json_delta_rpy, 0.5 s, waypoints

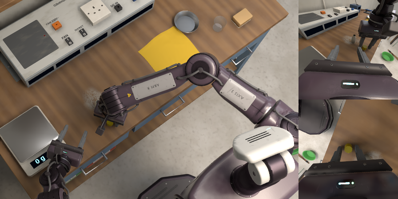R 497 78 19, 0 0 -100, 83 56 0, 42. L 520 212 91, 53 -77 -36, -82 -57 0, 58. Camera 127 390 1545, 21 -29 -93, -62 -78 10

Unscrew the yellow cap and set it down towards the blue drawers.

{"right": {"position": {"x": 0.4, "y": 0.7, "z": 12.6}, "rotation": {"roll": 0.8, "pitch": -1.9, "yaw": 0.0}, "grip": 0.45}, "left": {"position": {"x": -0.1, "y": 0.0, "z": 0.2}, "rotation": {"roll": 0.1, "pitch": -0.1, "yaw": 0.0}}}
